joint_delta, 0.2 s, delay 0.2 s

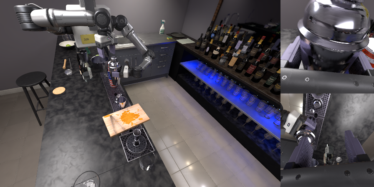R joints 109 14 -93 88 -72 92 -131, 509 12 1435, 0 0 -100, 43 -90 0, 64. L joints 29 39 -48 105 135 -68 96, 378 74 1227, -41 -91 0, -91 41 0, 83. Torso joints 612. Base. Camera 1200 -105 1745, -67 33 -67, 40 91 5

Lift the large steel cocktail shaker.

R493422511524497475478500 L478547561517511596519490
